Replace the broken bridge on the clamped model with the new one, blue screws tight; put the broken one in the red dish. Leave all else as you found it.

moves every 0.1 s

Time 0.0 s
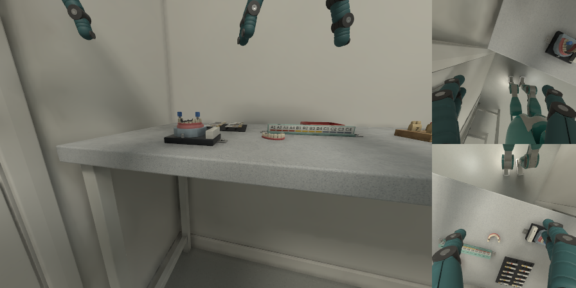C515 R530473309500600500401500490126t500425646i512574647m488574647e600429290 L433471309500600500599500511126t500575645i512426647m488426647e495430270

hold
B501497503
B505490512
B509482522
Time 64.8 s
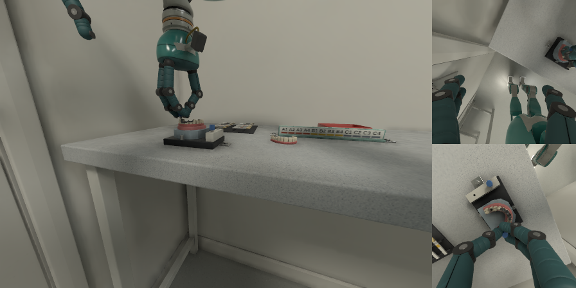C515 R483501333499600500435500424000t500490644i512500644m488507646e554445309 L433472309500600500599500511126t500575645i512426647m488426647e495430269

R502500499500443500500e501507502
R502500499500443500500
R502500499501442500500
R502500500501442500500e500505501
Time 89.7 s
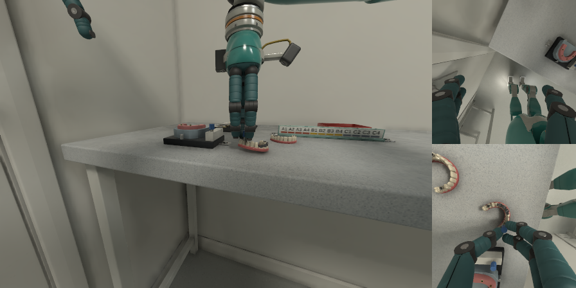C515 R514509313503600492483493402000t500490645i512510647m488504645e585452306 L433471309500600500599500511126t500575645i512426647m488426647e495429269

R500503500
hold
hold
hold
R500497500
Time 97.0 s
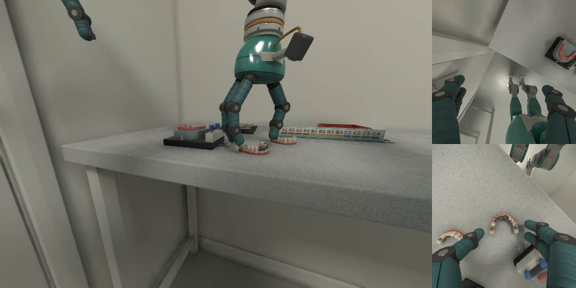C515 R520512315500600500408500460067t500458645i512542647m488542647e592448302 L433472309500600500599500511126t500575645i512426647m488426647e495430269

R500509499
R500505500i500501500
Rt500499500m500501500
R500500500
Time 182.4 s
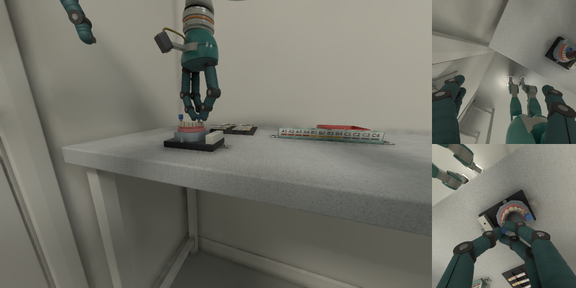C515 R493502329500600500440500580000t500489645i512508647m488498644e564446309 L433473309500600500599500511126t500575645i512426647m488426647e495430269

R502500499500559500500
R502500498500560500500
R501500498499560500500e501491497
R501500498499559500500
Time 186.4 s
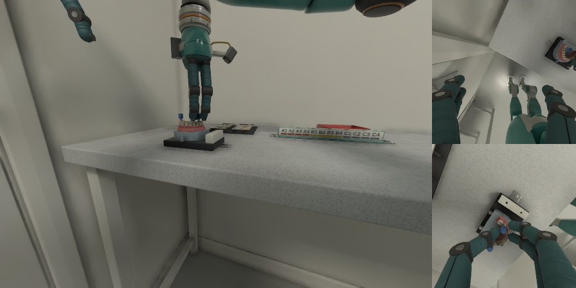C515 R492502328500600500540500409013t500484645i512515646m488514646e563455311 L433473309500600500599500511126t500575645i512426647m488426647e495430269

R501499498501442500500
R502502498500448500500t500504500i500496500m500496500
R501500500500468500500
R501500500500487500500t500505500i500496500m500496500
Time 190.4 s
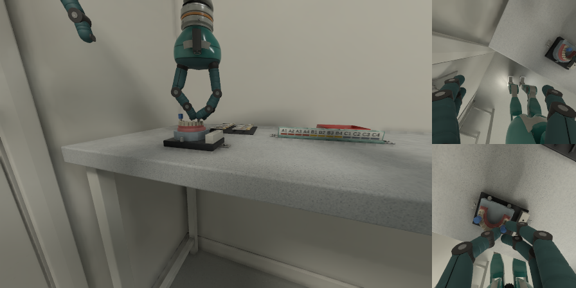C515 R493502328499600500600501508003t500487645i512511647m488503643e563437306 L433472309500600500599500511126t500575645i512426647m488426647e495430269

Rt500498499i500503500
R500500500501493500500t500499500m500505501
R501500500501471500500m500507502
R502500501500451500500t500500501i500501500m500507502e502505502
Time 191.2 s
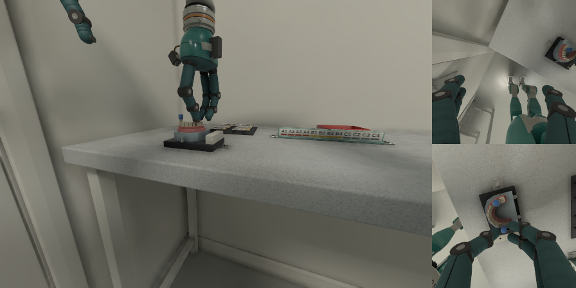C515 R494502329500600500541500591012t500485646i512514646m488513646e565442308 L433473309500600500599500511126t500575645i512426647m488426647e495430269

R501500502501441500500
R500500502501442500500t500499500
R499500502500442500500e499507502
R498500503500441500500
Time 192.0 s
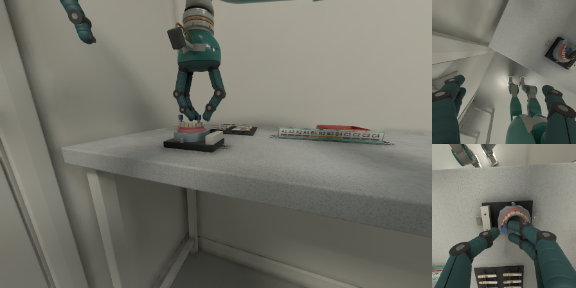C515 R493502330499600501403499523013t500484646i512515646m488514646e564450310 L433473309500600500599500511126t500575645i512426647m488426647e495430269

R498500500500442500500e498503501
R498500500501441499500
R498500499501442500500
R498500498501441500500
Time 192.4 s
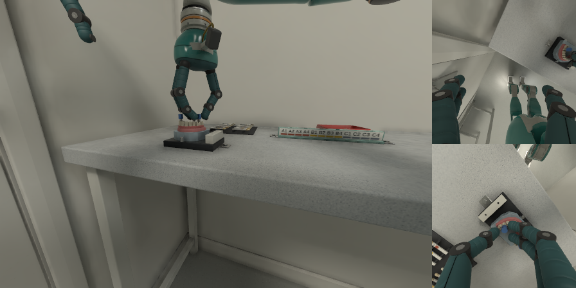C515 R492502330500600501420500439013t500484646i512515646m488514646e563452310 L433473309500600500599500511126t500575645i512426647m488426647e495430269

R498500498500441500500e498505501
R499500498501442500500
R500500497501441500500
R500500497501442500500e499504501
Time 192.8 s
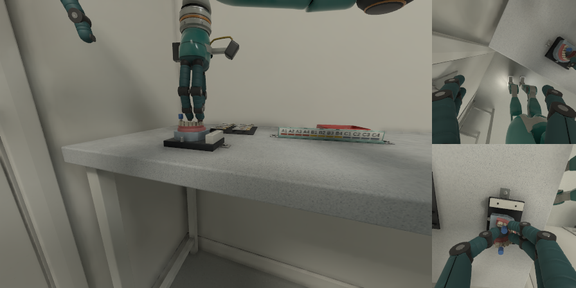C515 R492502329499600501496501400013t500484646i512515646m488514646e563454311 L433473309500600500599500511126t500575645i512426647m488426647e495430269

R500500498501441500500
R501500498501441500500
R502500498501441500500e502501500
R502500498500448500500t500505500i500495500m500496500
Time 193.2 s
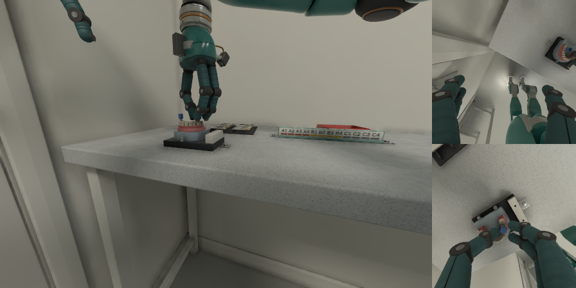C515 R492502328499600501575501434013t500484646i512515646m488514646e564456311 L433472309500600500599500511126t500575645i512426647m488426647e495430269

R501499499500468500500
R500501500500487500500t500505500m500496500
Rt500500499i500495500m500495500
Ri500495500
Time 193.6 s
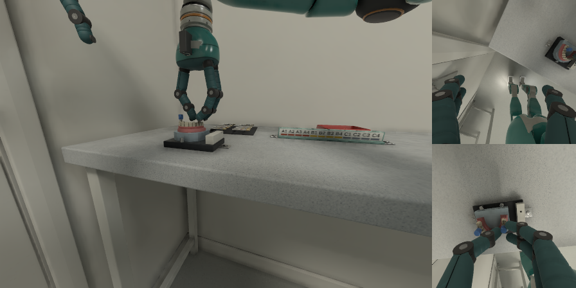C515 R492502328499600500591501459005t500487646i512510647m488510646e564457311 L433473309500600500599500511126t500575645i512426647m488426647e495430269

Rt500499500i500499500m500495500
Ri500499499m500498500
R499500500500507500500t500504499i500497499m500499499
R499500501500529500500t500506498i500495498m500498499
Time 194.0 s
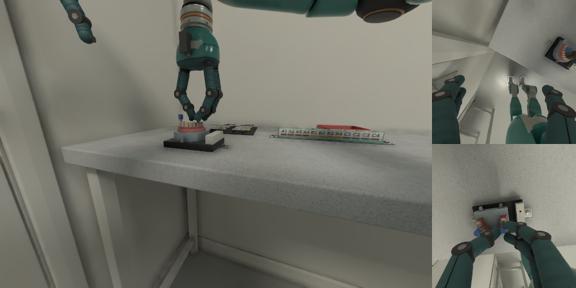C515 R492502328499600500590501456004t500487646i512509647m488506646e564457311 L433473309500600500599500511126t500575645i512426647m488426647e495430269

R498500501500549500500
R498500502499557500500t500505498i500494498m500498499e499493499
R499500502499559500500t500506498i500493498m500498499
R500500502499559500500t500507497i500492497m500497498
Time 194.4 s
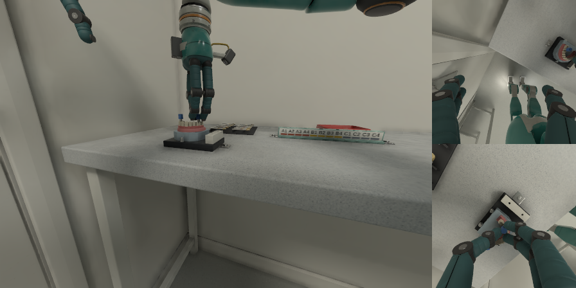C515 R491502329499600501531501405001t500489645i512508647m488504645e563454311 L433473309500600500599500511126t500575645i512426647m488426647e495430269

R500500502499559500500t500508497m500497499
R500500503499558500500t500509496i500491496m500497499e499493499
R501500502499558500500t500510496i500490496m500497499
R501500502500558500500i500489495
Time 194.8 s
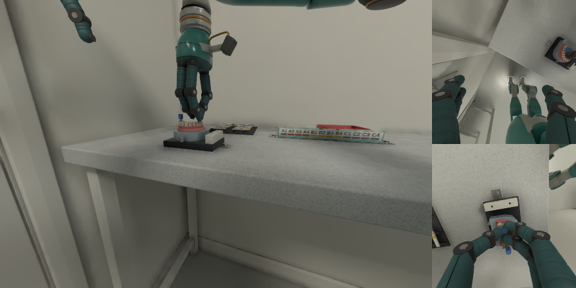C515 R492502330499600500446500416000t500490645i512508647m488501644e563452311 L433473309500600500599500511126t500575645i512426647m488426647e495430269

R501500502500559500500i500488495m500497499e500493499
R502500501499559500500
R502500501499559500500
R502500501500559500500e502494499
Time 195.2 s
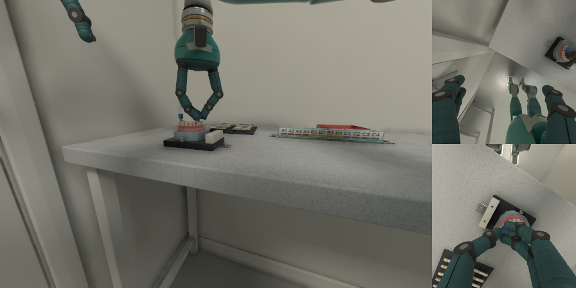C515 R492502330500600500401500488000t500490645i512508647m488500644e564450310 L433472309500600500599500511126t500575645i512426647m488426647e495430269

R502500501500559500500
R502500500499559500500e502491498 Le500500500
R502500500499559500500
R502500499500559500500
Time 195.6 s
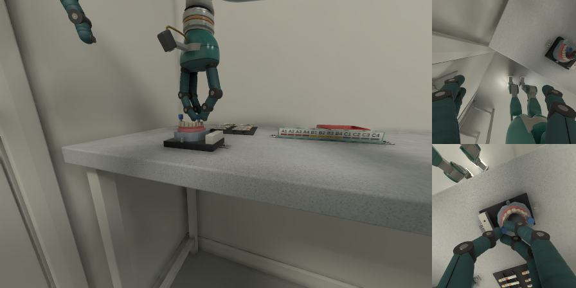C515 R493502330500600500428500570000t500490645i512508647m488500644e564447309 L433473309500600500599500511126t500575645i512426647m488426647e495430269

R502500499500559500500e502493498
R502500499500559500500
R501500498500558500500e501490497
R501500498499559500500
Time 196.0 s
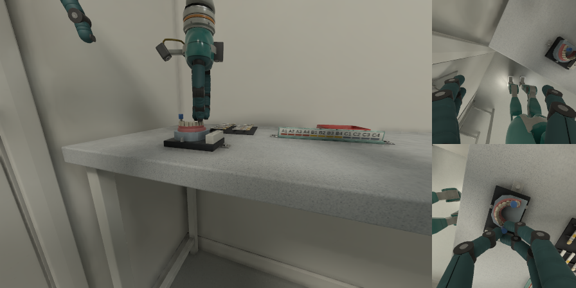C515 R494502329500600501508499600000t500490645i512508647m488500644e565444308 L433473309500600500599500511126t500575645i512426647m488426647e495430269

R501500498499559500500e499490497
R500500498499559500500
R500500498499558500500
R499500498500559500500e498489496
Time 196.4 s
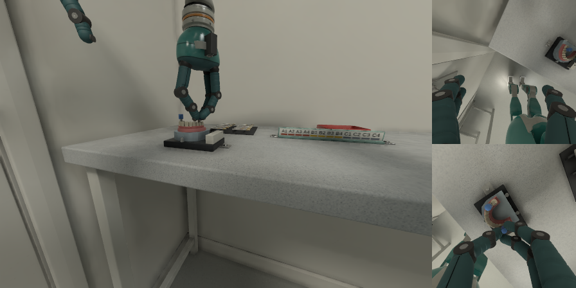C515 R493502328499600500582500557000t500489645i512508647m488500644e564440307 L433473309500600500599500511126t500575645i512426647m488426647e495430269

R499500498500552500500t500506498i500492497m500499500
R500500499499532500500t500502499i500498499m500499500
R500500499499513500500t500499500i500501500m500501500
Rt500498500i500503500m500503500
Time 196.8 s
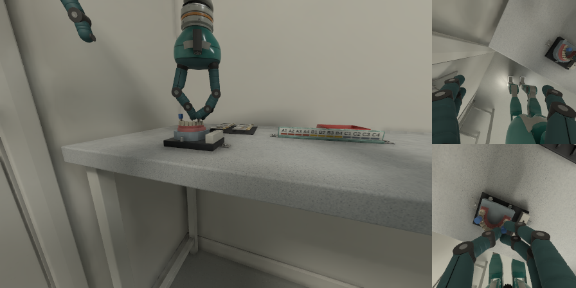C515 R493502328499600501600501509000t500488646i512508647m488500644e564437306 L433472309500600500599500511126t500575645i512426647m488426647e495430269

Rt500497500i500504500m500505500
Rt500496500i500506500m500508501
Rt500496500i500506500m500510502
Rt500499500i500503500m500509502
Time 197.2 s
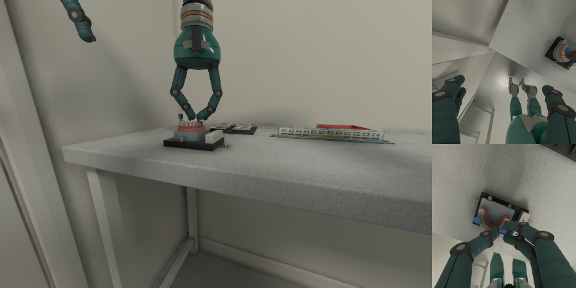C515 R493502328499600500600501508009t500484646i512514647m488507644e563437306 L433472309500600500599500511126t500575645i512426647m488426647e495430269

R501500500500487500500m500507502
R502500501500464500500e502503501
R502501501501447500500
R502500502501442500500
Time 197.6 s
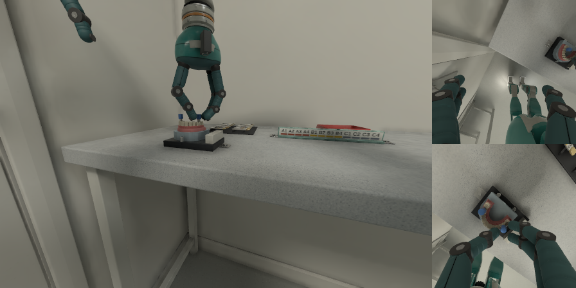C515 R493502328499600500585500552013t500484646i512515647m488513646e564439307 L433472309500600500599500511126t500575645i512426647m488426647e495430269

R502500502501442500500m500501500
R501500502500441500500e501509503
R501500502500441499500
R500500503501441500500
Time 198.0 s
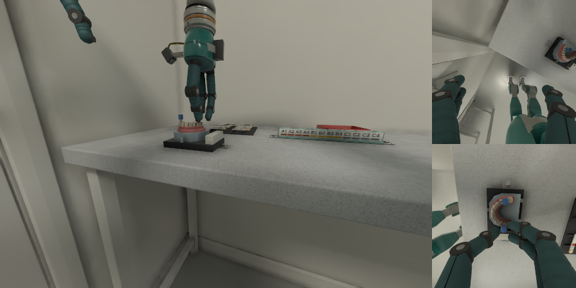C515 R494502329500600500514500599013t500484646i512515647m488514646e565444308 L433473309500600500599500511126t500575645i512426647m488426647e495430269

R500501503501441500500e500507502
R499500502501441500500
R498499502501441500500
R498500502500441500500
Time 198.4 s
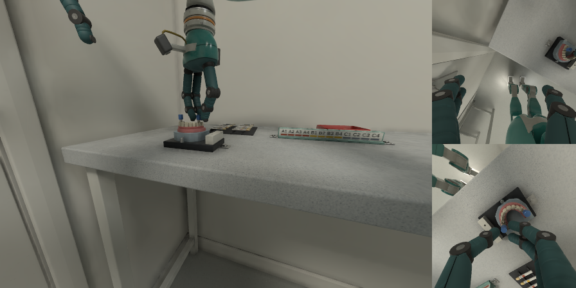C515 R494502330499600501441499580013t500484646i512515647m488514646e565448309 L433473309500600500599500511126t500575645i512426647m488426647e495430269

R498500501500442500500e498505501
R498501501501441500500
R497500500501441500500
R498500499501442499500
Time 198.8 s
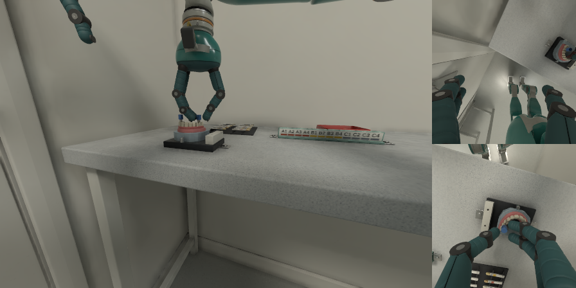C515 R492502330499600500400499494013t500484646i512515647m488514646e564451310 L433473309500600500599500511126t500575645i512426647m488426647e495430269

R498500499501441500500e499505501
R498500499500441500500
R498499499500441500500
R498500498501441500500e498504501
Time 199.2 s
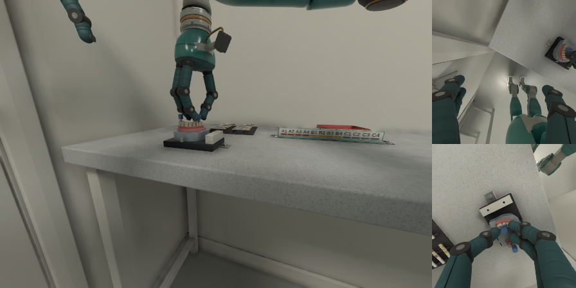C515 R492502330500600500441500419013t500484646i512515647m488514646e563453311 L433473309500600500599500511126t500575645i512426647m488426647e495430269

R499501497501441500500
R500500497501441500500e501502500
R500500498501441500500
R501500498501441500500
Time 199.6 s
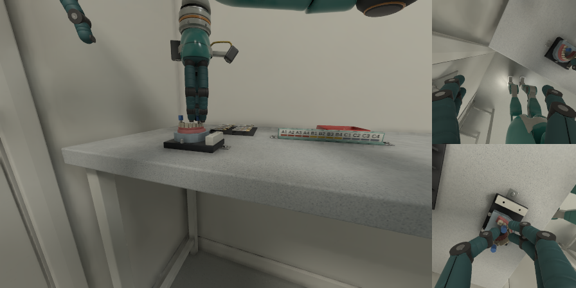C515 R491502329499600501526501403013t500484646i512515647m488514646e563455311 L433473309500600500599500511126t500575645i512426647m488426647e495430269

R502501498500442500500
R502499499501442500500e501504501
R501500499501453500500t500505500i500494499m500496500
R501500499500475500500
